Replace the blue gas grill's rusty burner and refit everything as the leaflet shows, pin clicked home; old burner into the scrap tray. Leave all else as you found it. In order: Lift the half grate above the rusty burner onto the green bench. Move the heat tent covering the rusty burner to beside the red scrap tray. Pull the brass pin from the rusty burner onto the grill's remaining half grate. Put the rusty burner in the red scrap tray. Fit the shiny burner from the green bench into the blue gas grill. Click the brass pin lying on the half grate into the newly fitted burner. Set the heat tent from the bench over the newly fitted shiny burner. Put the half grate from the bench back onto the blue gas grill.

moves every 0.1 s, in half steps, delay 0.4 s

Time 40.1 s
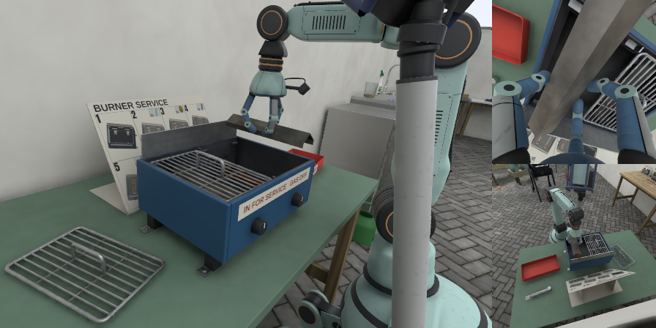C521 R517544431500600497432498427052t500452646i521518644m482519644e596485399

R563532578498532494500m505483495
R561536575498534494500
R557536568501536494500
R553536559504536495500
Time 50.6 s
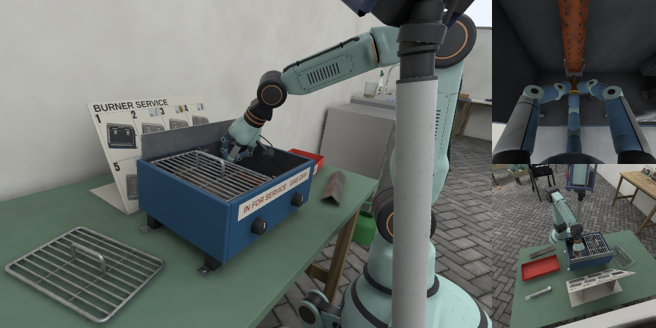C521 R493570442462588529411474462010t500487644i511507645m489506645e595485401

R507476474453534519500t500520488i473485479m526486480
R507480474450536518500t500523486i471484476m529485477
R507484474448534515500t500524485i469483474m530484475
R507484474448532512500
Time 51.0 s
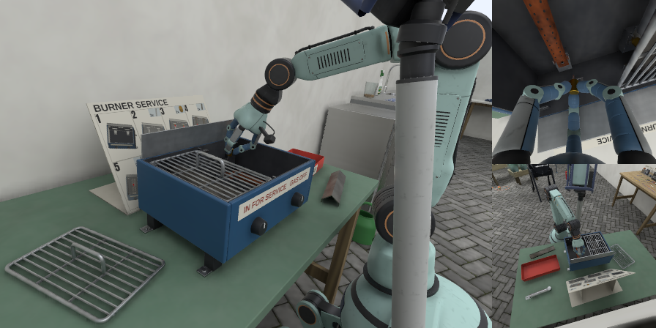C521 R494560437453587514412454493010t500487645i512507645m489506645e602485397

R507484474449532510500t500523485
R507486474447530506500
R507488474446528505500
R506490472443528501500
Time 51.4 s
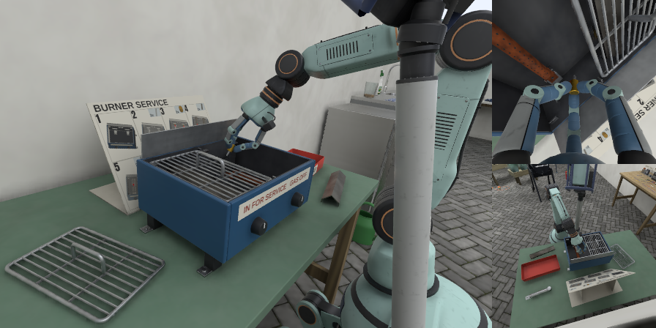C521 R495556431444583497420448529010t500487645i511507645m489506645e604484393

R506492472444526498500
R507494474445524496500
R507496474443524494500t500520487i472483477m528485478
R505498475442522492500t500518489i475485480m525487481
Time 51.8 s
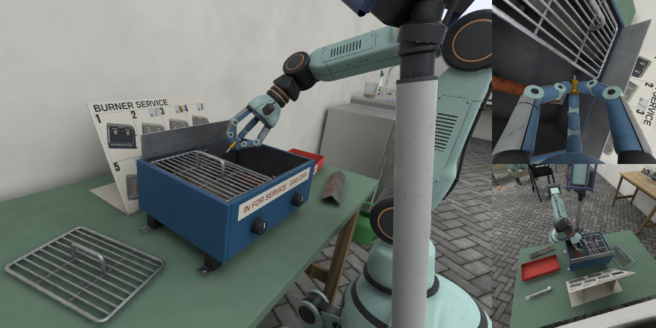C521 R496552424436574476436467569010t500488644i511507645m489506645e603484388

R505500475444518491500t500519489i473484479m526486480
R506504477448516491500t500521486i471483475m529485476
R506510480455512489500t500516491i476486482m523488483
R503516483467508490500t500515492i478487484m522489485
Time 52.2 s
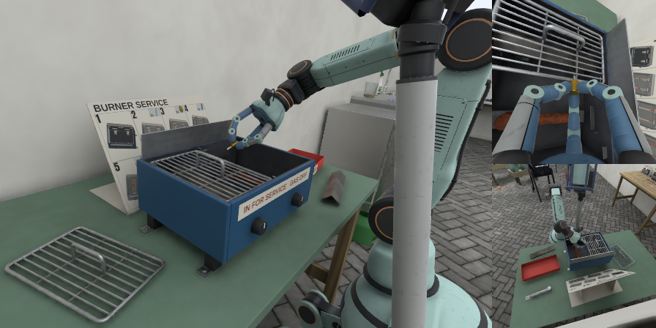C521 R497550417433562459450503587010t500487644i511507645m489506645e599484388

R502518489478506493500
R501512494489502498500
hold
hold
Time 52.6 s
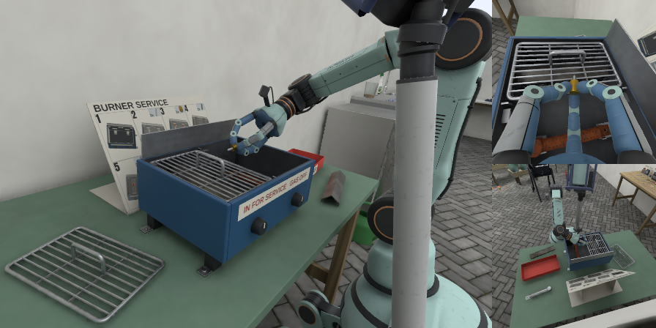C521 R499551413432550447460536585010t500487644i511507645m489507645e596484389

hold
hold
R500508500
R501518497
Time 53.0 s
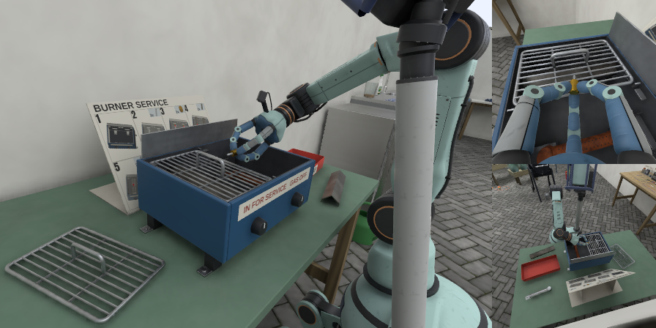C521 R499553411432547443464546581010t500487645i511507645m489506645e594484391

R499518498
R500514500
R500514500
R500514500
R500510500t501517490i475487482m522489485
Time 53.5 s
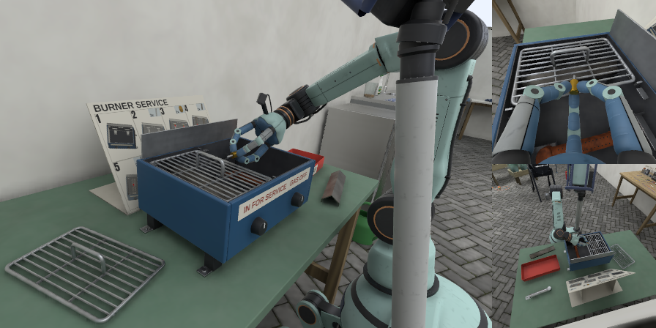C521 R499556411432547443463545581010t500487645i511507645m489506645e593484392

Rt500514492i479489486m518490488
Rt500505497i492496496m507497496
Rt500499500i501500500m499500500
Rt500498500i502501500m498501500
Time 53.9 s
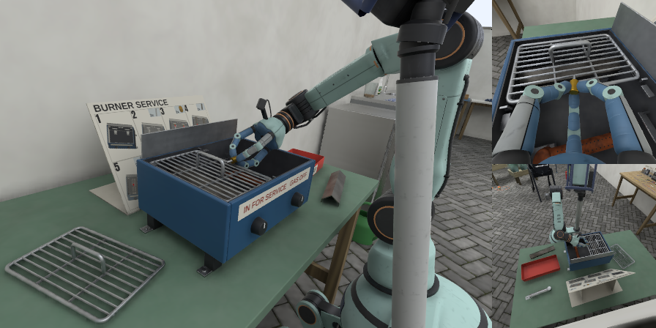C521 R499558411432547443463545581010t500487645i512507645m489506645e593484393

hold
hold
Rt500496500i503502500m497502500
Rt500494501i505503501m495503501
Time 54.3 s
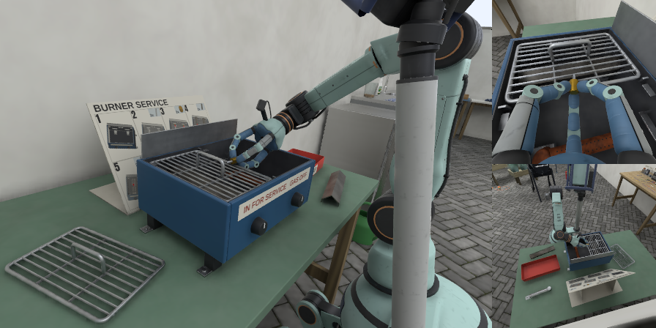C521 R499559411432547443463545581014t500485645i513507645m487507645e592484393

Ri505503501m495503501
hold
Rt500498501m498502501
Rm498501501
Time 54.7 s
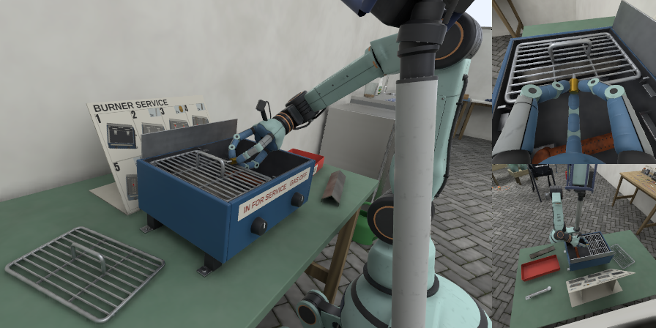C521 R499559411432547443464545581017t500483645i515508645m486508645e592484393

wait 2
R512496511t500492500i508505501m493504500
R526492521503498501500
R526488521514494503500i506504500m494504500
R518488517527486504500
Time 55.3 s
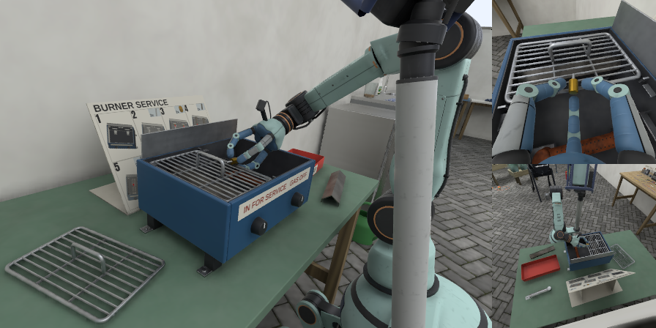C521 R499559411432547443464545581029t500477647i519511646m481511647e593484393

R514490515538478506500
R512494514546472508500
R509498511550466508500
R508502509550462508500
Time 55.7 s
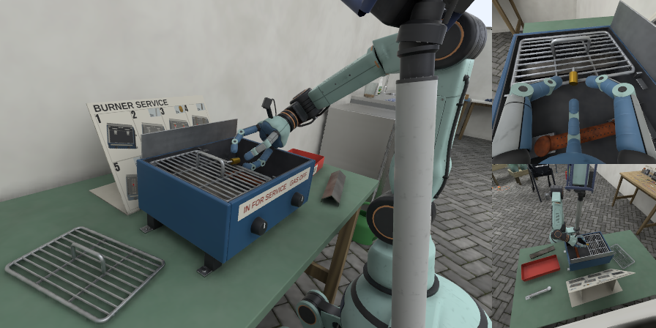C521 R503557415433549444461541583044t500470647i526515647m475515647e593484391

R507504510548462507500
R507504510547460505500
R505504508545458504500
R504506507544456502500
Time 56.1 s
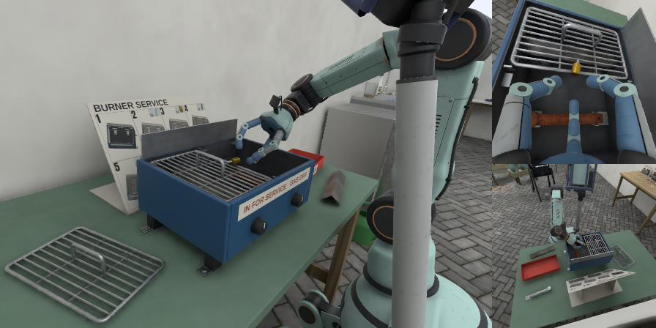C521 R506556418441564451440506580046t500469647i527516646m473516647e596484388

R504508507543454500500
R504508507540454500500
R504510507538452496500
R503510505536450496500
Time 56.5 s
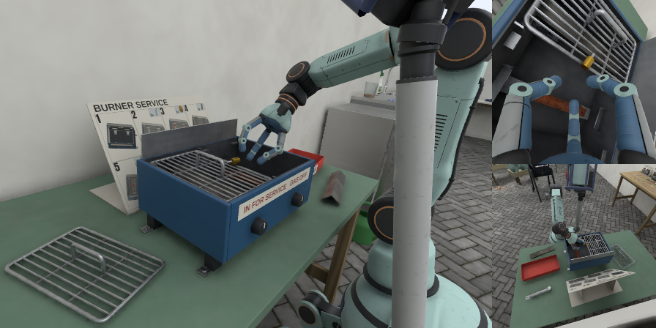C521 R507558420451577459422481559046t500469647i527516646m473516647e598484389

R502510506534448494500
R502510506532448494500
R503512505531448492500
R503514505529448490500
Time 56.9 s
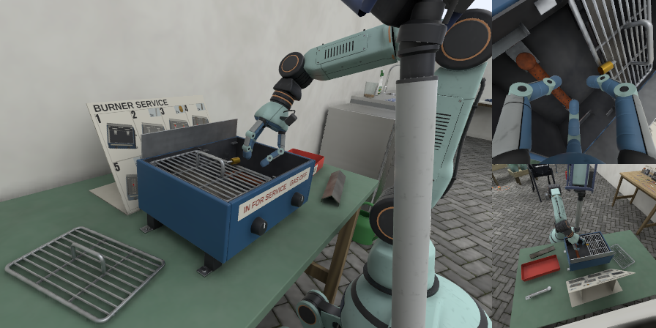C521 R509560421464588470407469520046t500469647i527516646m473516647e600484391

R503514505526444488500
R503516505523444485500
R502516503519452485500
R499516503516458487500
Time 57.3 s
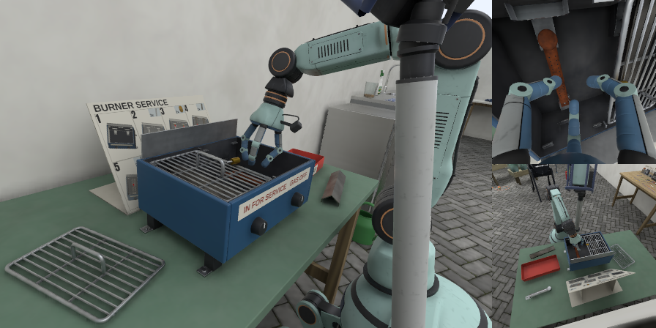C521 R510563423478596481407474475046t500469647i527516646m473516647e599484396

R501518502512468490500
R501516502507478493500
R501510502
R500504500502496499500
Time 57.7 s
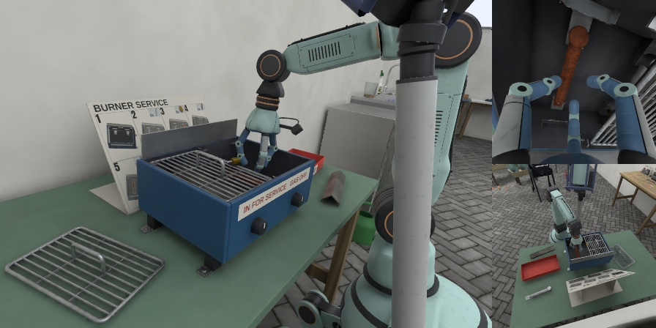C521 R511566424493600493424490436046t500469647i527516646m473516647e595485400

hold
hold
hold
R500514500
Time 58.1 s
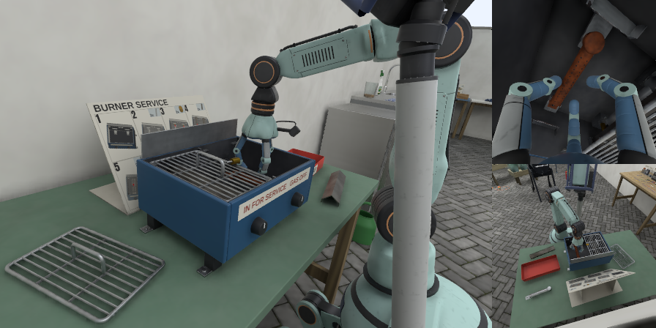C521 R512570425499600499436499423046t500469647i527516646m473516647e592485402

R500530500t500501500m501499500
R500536500499500498500t500505499i495497499m506496498
R499532498t500503500i498498500m502498500
R499526498t500506498i493496498m507496498
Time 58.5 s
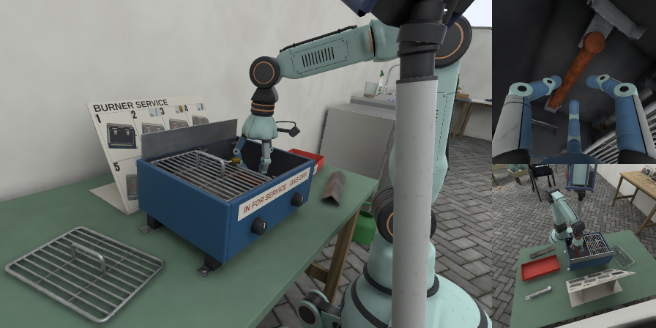C521 R511570425499600499437499423046t500469647i527516646m473516647e592485402

R500520500t500499501i500500501m499501501
R500512500
hold
Rt500499500
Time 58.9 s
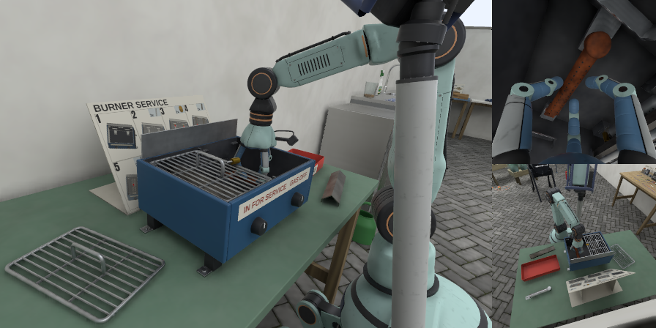C521 R511577425500600499437499423039t500473646i524514646m477513646e590485403

Rt500507500i495497500m505497500
Rt500504499i498498499m502498499
Rt500508498i492495497m508495497
Rt500512494i486491493m514492493
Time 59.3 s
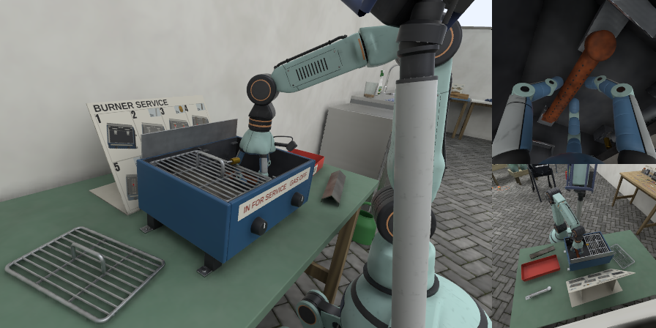C521 R511580425500600499437499423039t500472647i524514647m476514647e589486403

Rt500516493i482489491m518489491
Rm514490492
Rt500516493m510490494
hold
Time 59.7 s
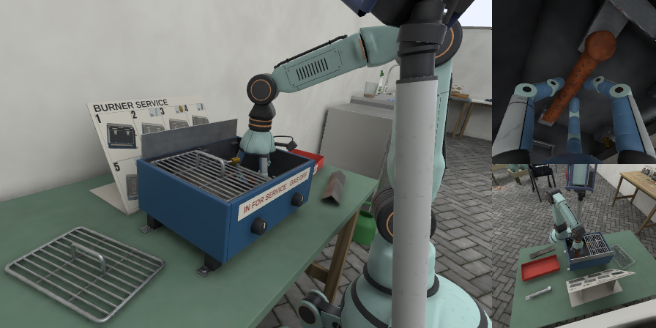C521 R511580425500600499437499423031t500475647i519512646m481512646e589485403

Rm506491496
R501498502
R501482502
R500462500
R500442500
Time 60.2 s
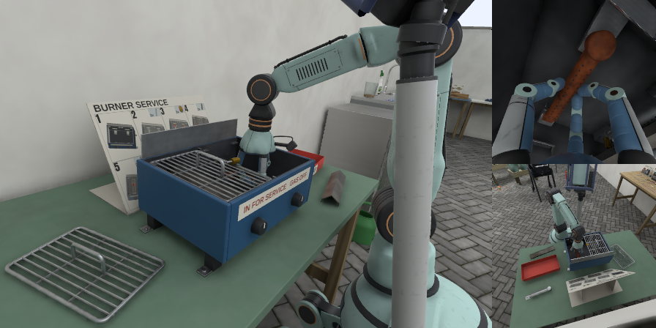C521 R511580425500600499437499423018t500476646i508511642m492511641e589485403

R501424502500502500500
R503406505500504500500
R506396513499508498500
R514398529499514498500
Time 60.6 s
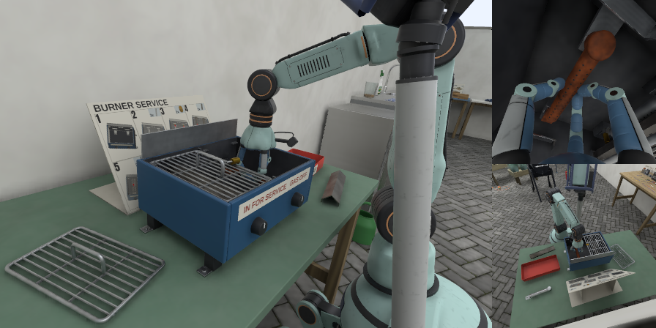C521 R511576425500600499437499423017t500476646i508511642m493511642e590485403

R521408543500522500500
R528428558500530500500
R535450568500534500500
R538474573500536500500
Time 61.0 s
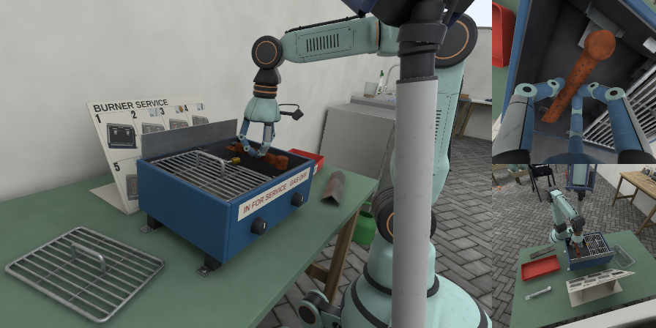C521 R512556426500600499434499425017t500476646i508511642m493511642e595485401

R538492573502538499500
R538506576501538497500
R537518574501538497500
R538526576502540499500
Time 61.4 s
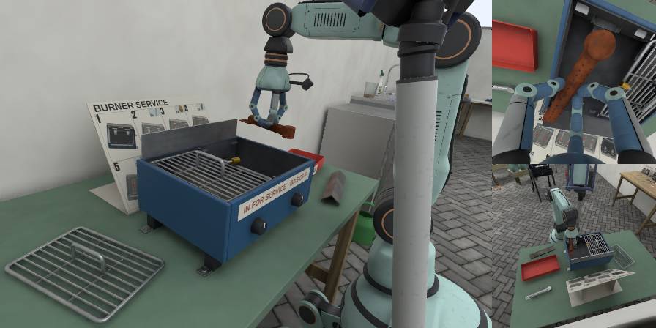C521 R518539438499600498420498440017t500476646i508511642m493511642e595485398

R539532575502538499500
R539538575502538499500
R539542575502538499500
R539548575502538499500
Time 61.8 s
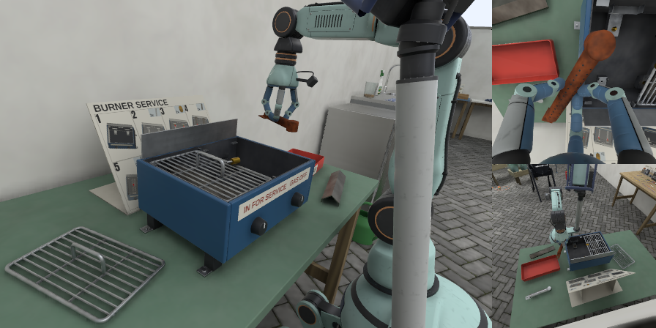C521 R527540454499600498406498465017t500476646i508511642m493511642e590485397

R538552573502538499500
R538556573502538499500
R539560575502538499500
R538566576500538500500
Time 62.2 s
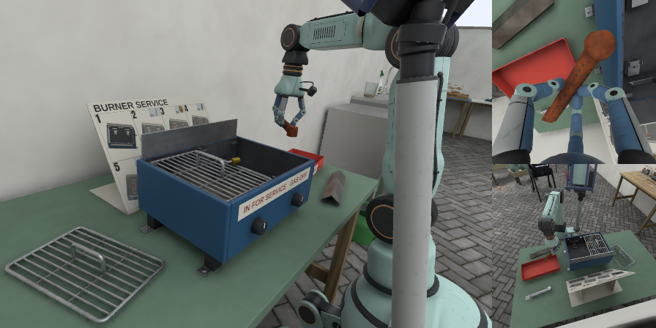C521 R535548471498600498400498494017t500476646i508511642m493511642e584486400

R538570576500538500500
R536572570502536499500
R532572560502532499500
R524562544502524499500
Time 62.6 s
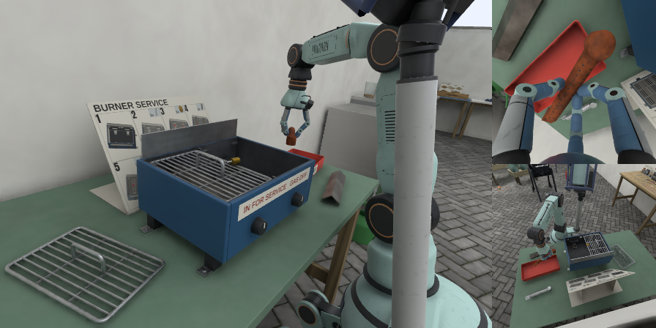C521 R544561489498600498404498526017t500476646i508511642m493511642e578489413

R513548527502514499500
R506526513502506499500
hold
hold
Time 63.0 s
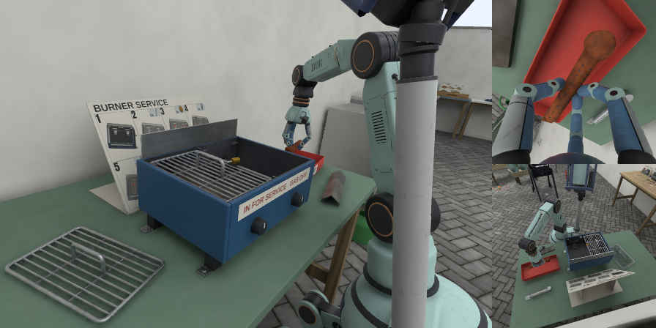C521 R551575503497600498412499548017t500476646i508511642m493511642e576493423

hold
R502516499
R502534499501502502500
R502542499499502503500
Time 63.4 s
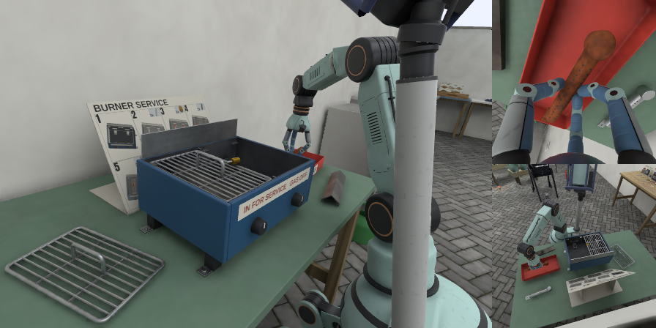C521 R553582507498600499416499554017t500476646i508511642m493511642e575495427

R503542501499502503500
R503538501
R502530499501500502500
R500522500
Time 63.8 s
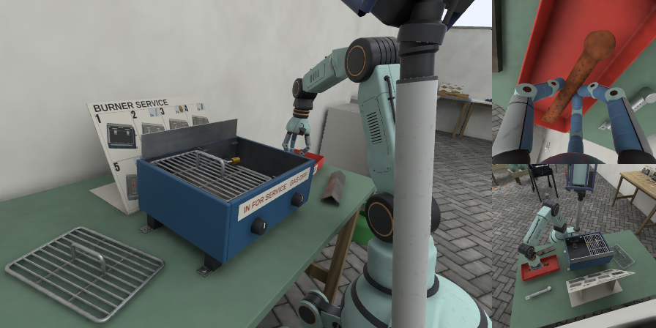C521 R553587506497600499416498555017t500476646i508511642m493511642e575495428

R500518500i494493496m505493496
Rt500511496i499496499m500496499
R500502500t500502499i509501503m491502503
Rt500496500i516505505m484505505
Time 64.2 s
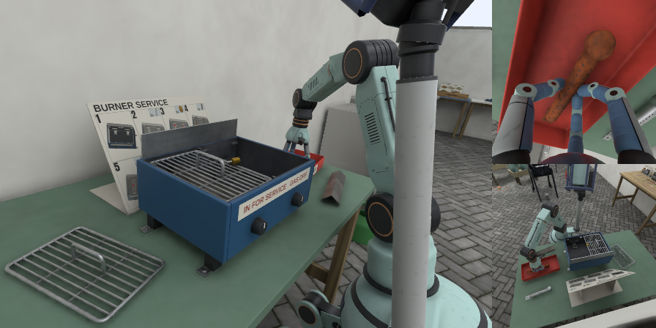C521 R553594506496600499417497555017t500476646i508511642m493511642e574496430

Rt500494500i517506505m483506505
Rt500495500i516504503m485504503
Ri507500501m493500501
Rt500500501i502498500m498498500
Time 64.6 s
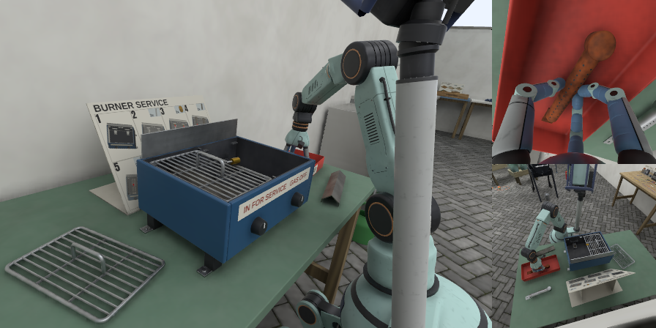C521 R553596507496600499417497555021t500476646i510512643m490512643e574497431

Rt500501500
hold
Ri499500500
hold
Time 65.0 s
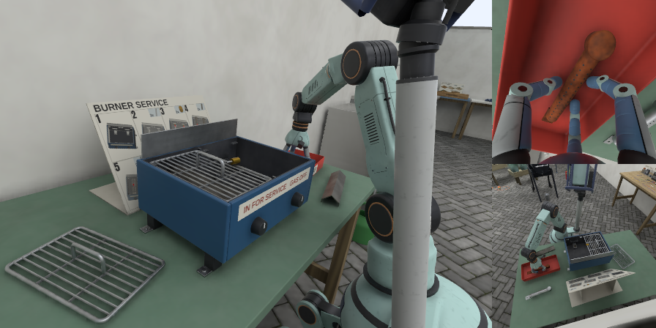C521 R553596507496600499417497555045t500470646i527516647m474516647e574497431

hold
R500484500
R500464500
R500448500
R498438501t500498500i501501500m499501500
R488444510
R474456522501500502500t500498500
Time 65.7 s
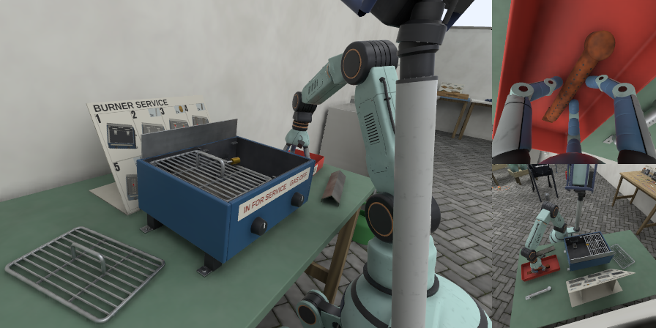C521 R553595507496600499417497555042t500471646i525515647m474515647e574496431

R451472539i501500500
R434482556501498502500
R425494564504498502500
R421502566
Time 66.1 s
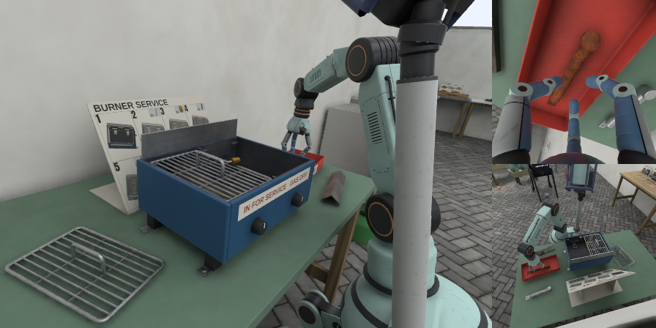C521 R552582507495600499416497555044t500470646i526515647m474515647e575495428

R419510565504498502500
R420518564503498505500
R425526561503500505500
R434532556505500504500
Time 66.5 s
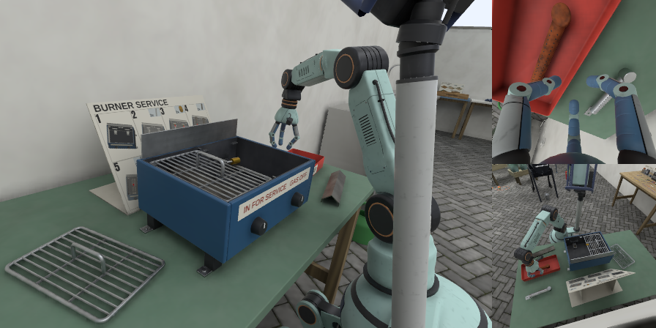C521 R539578518495600500416495554046t500469646i527515647m473516647e571501437

R453536541
R472534523
R488520510
hold
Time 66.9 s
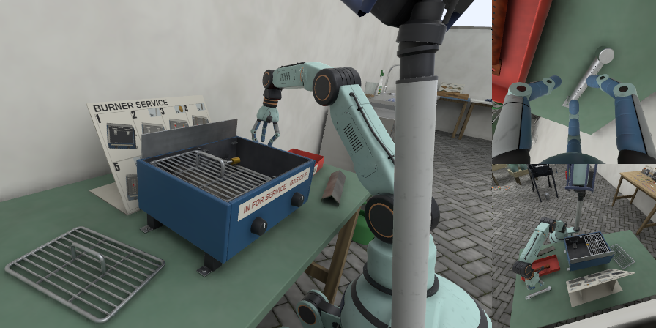C521 R520582533493600502416493553046t500469646i527515647m473516647e561520455

hold
hold
hold
R499516498500498500500
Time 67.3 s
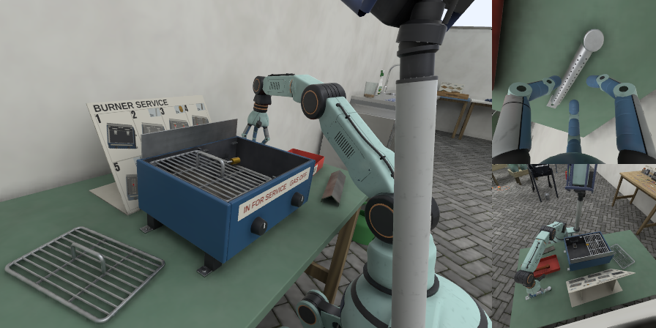C521 R514587538492600503416492553046t500469646i527515647m473516647e559526458

R499532498500496500500t500501500i499500500m501499500
R499536498t500504499i494497498m506496498
R499530498500498500500t500503500i498499500m502499500
R499526498t500505499i493496498m507496498
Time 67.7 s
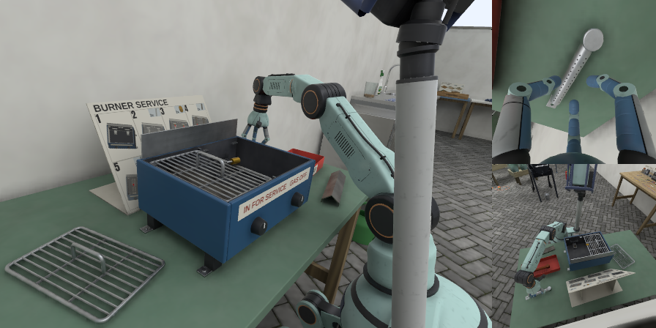C521 R514587538492600504416491553046t500469646i527515647m473516647e559525458

R499522498t500499501i501500501m499501501
R499512498t500499501
hold
hold
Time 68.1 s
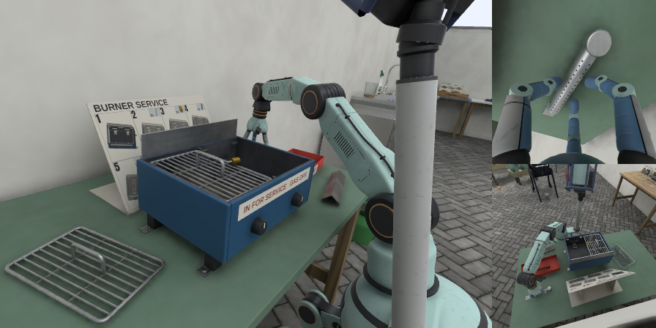C521 R514594538492600503415491551039t500472646i523514646m477513646e558526458

Rt500507500i495497500m505497500
Rt500504499i498499499m502499499
Rt500507498i491495497m509495497
Rt500512495i485491493m514491493
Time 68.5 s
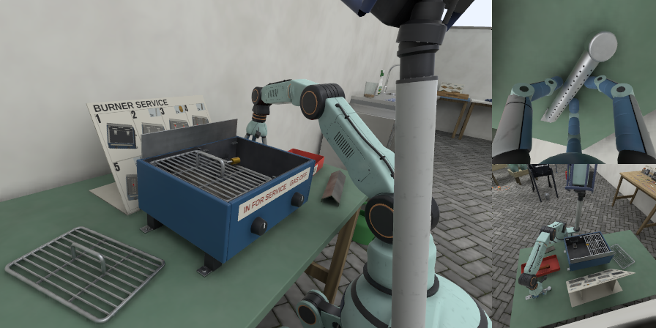C521 R514597537492600503414491551040t500472647i524514647m476514647e558526458

Rt500516493i482489491m518489491
Rm514490492
Rt500517493i489490494m510490494
Ri493491496m506491496
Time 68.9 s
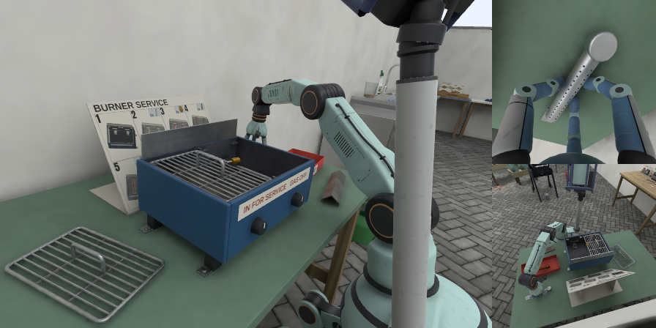C521 R514597537492600503414491551031t500475647i519512646m481512645e558526458

hold
R500496500
R500476500
R501450497500498500500
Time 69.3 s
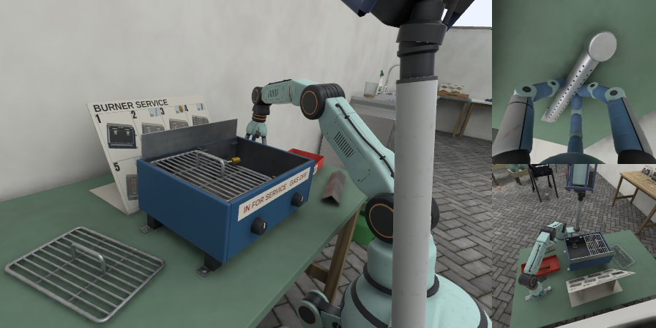C521 R514597537492600503414491551017t500475647i507510642m492510641e558526458

R499430477500490500500
R498418456500482500500
R497414440500478500500
R498416432499476498500
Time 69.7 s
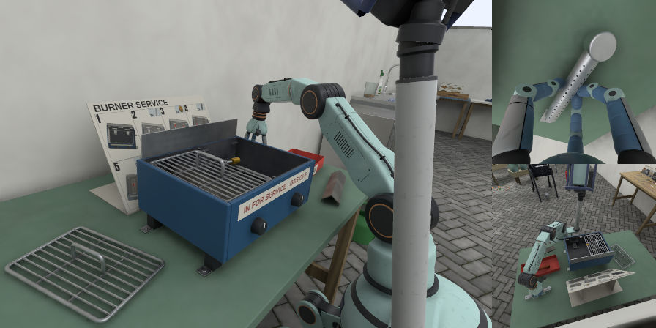C521 R514592537492600503414491551017t500475647i507510642m492510642e558525458

R498418427499474498500
R498418425499472498500
R499422422499470498500
R498424420499470498500
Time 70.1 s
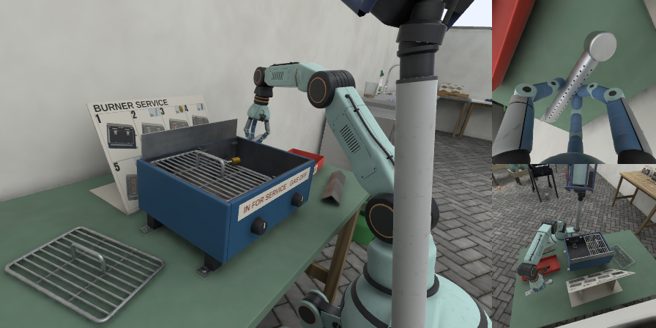C521 R514576527491600503408491538017t500476647i507510642m492510642e560516450

R497426418499470498500
R497428418498470497500
R496430414498468497500
R496434414497468499500
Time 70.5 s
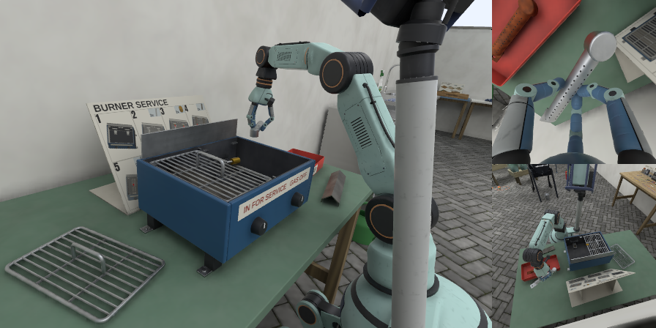C521 R513559510491600501402491518017t500476647i507510642m492510642e564504437

R498438413497468499500
R497440408499466498500
R495444405499464498500
R495450401498462501500
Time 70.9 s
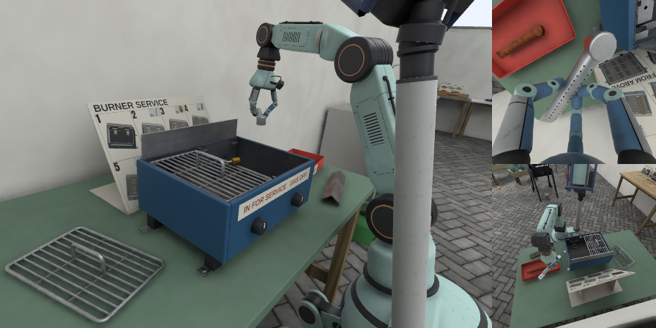C521 R513543491493600500400493494017t500476647i507510642m492510642e568496424

R496462400498462501500
R496472400497462499500
R495486398497462499500
R495506401496462501500
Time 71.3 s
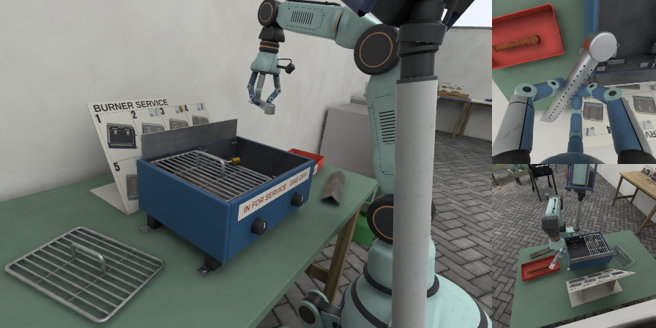C521 R512531471494600498405493468017t500476647i507510642m492510642e574490413

R497530404497464502500
R496554414498468501500
R496576428498474501500
R497592445498480501500
